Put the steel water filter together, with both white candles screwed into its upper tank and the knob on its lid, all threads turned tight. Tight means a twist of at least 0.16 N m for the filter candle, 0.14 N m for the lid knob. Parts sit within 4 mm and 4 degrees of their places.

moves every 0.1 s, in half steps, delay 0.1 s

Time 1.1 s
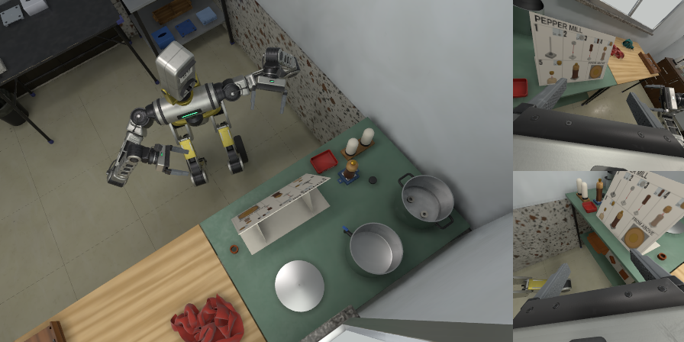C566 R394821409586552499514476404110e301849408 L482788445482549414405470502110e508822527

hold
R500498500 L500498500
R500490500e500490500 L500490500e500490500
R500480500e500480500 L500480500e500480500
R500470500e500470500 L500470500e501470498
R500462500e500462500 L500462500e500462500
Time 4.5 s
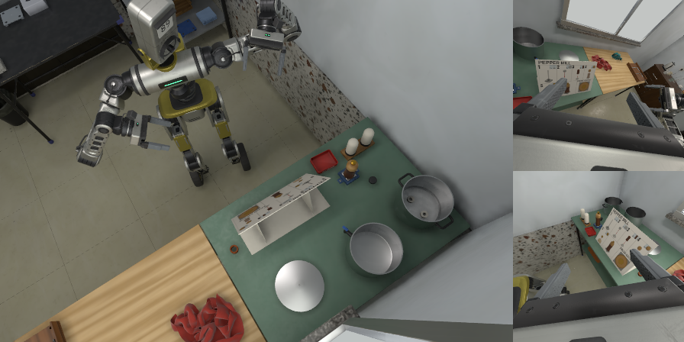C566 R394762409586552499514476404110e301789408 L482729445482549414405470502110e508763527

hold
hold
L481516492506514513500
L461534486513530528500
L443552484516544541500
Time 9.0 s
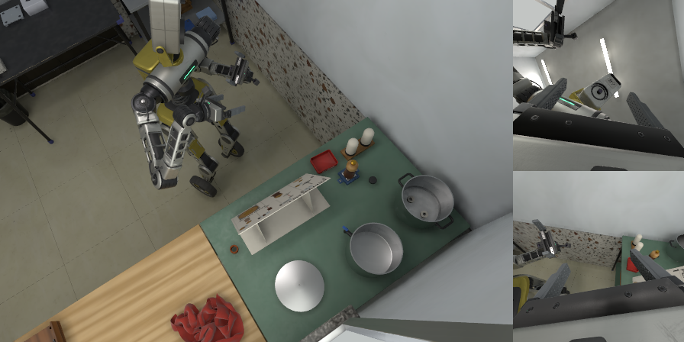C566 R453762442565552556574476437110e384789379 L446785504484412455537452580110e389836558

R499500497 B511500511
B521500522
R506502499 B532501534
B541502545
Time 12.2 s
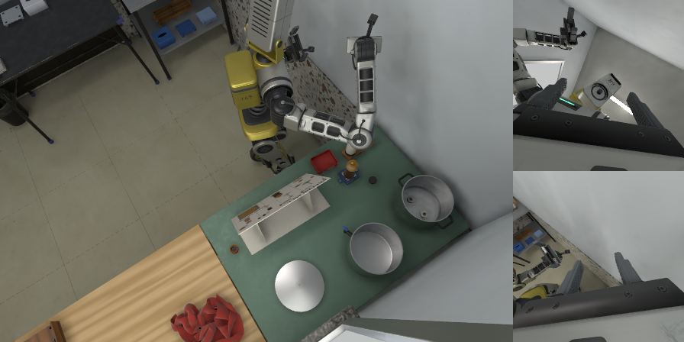C566 R577741485520566572597496477036e566764404 L521785531519412456472453584110e443836532

R589490434482562531500e479438474
R589522427483566530500e474456464
R583544425484568525500e477478466
R578554425486570522500e477484466
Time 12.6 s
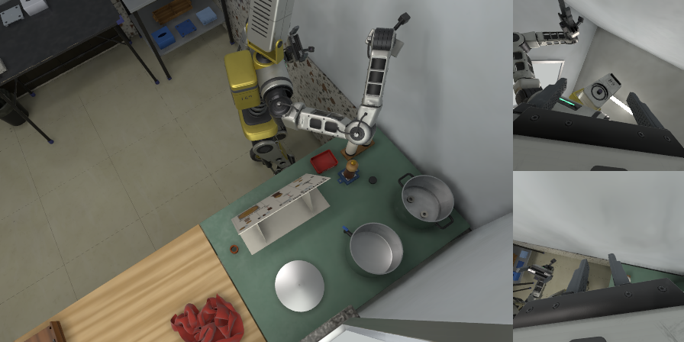C566 R595743470533580550575510435036e562754398 L522785531519412456472452584110e443836532

R574564424486572517500e481494471
R568566422487572513500e487504477
R563570422490570508500
R560572422491568503500
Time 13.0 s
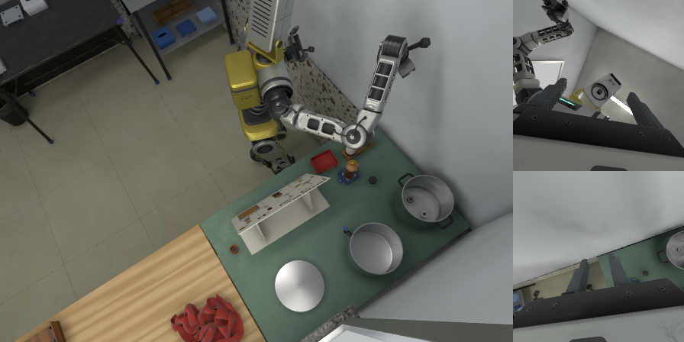C566 R610757454543587522530509405036e558754392 L522785531519412456472452584110e443836532

R557578420490562501500
R554578421492554497500
R552580421495540497500
R550582420497524498500
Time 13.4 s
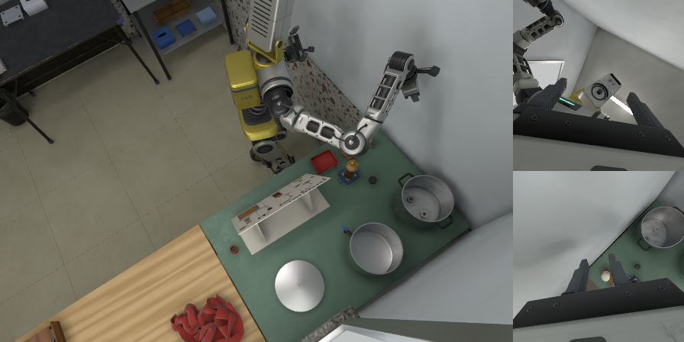C566 R622774437548588499491504400036e556760388 L522785531519412456472452584110e443836532

R547586421497512498500
R543588423
R540588424
R539586423
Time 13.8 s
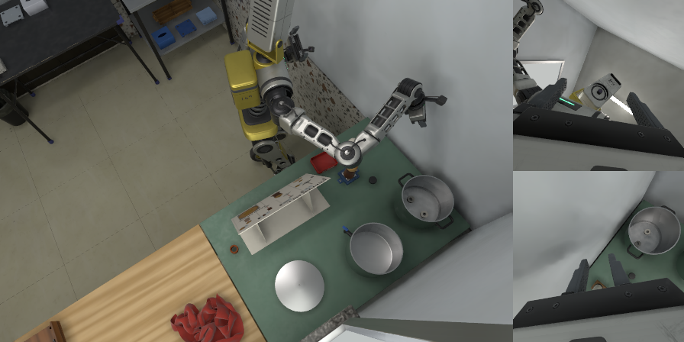C566 R632793420548587495486502401036e551768381 L522785531519412456472452584110e443836532

R535590425498500499500
R532592425
R531594427498498499500
R529596430497500498500
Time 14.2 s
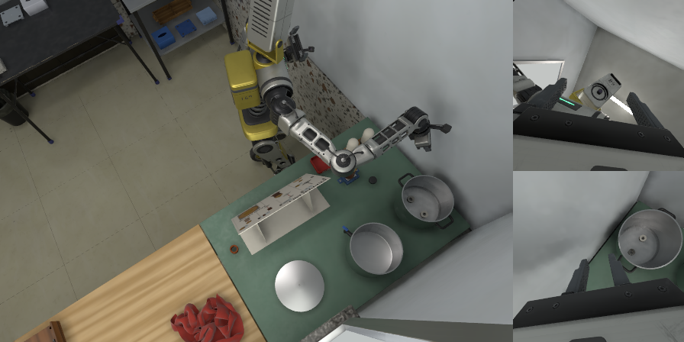C566 R639812404549587495486502401036e547775377 L522785531519412456472452584110e443836532

R526600438
R523602446
R519590464
R512570482498498499500
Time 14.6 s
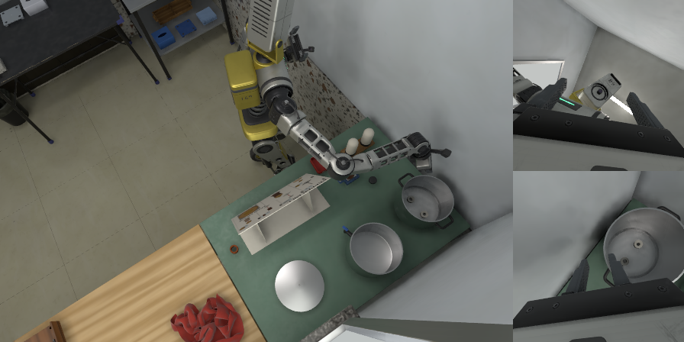C566 R644833392549587493486500401036e547781378 L522785531519412456472452584110e443836532

R506538494
R503512499
hold
hold
hold
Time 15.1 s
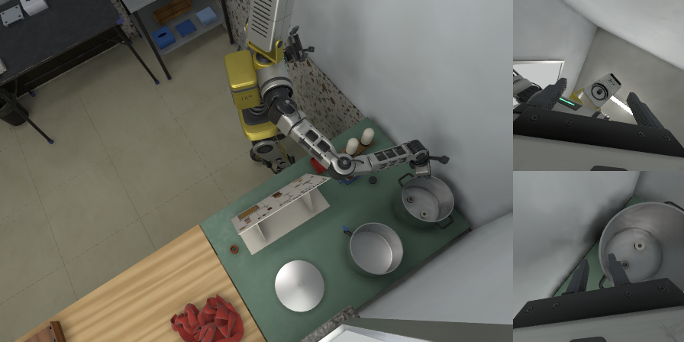C566 R645838392549587493487500401036e548783379 L522785531519412456472452584110e443836532

hold
R503514499
R506530499
R508548498
R511556498
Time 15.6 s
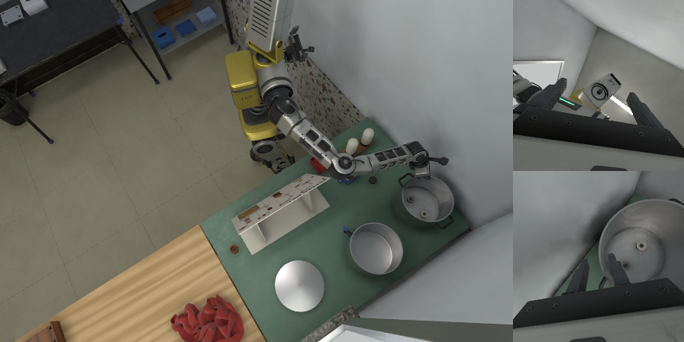C566 R646844391549587493486500401036e549785381 L522785531519412456472452584110e443836532

R511558498
R509556497500502500500
R508542498
R504528501
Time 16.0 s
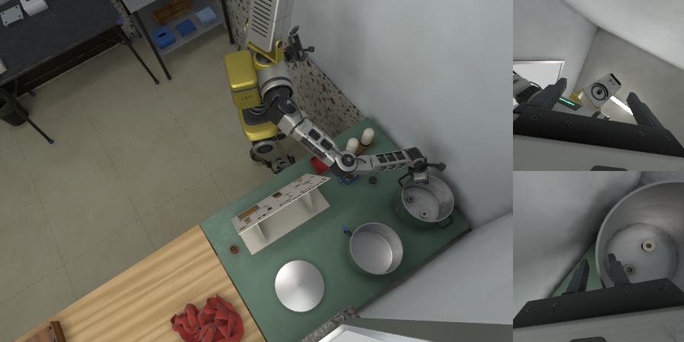C566 R648855391549587493486500401036e552790385 L522785531519412456472452584110e443836532

R502512501
hold
hold
R501500498500500500464
hold
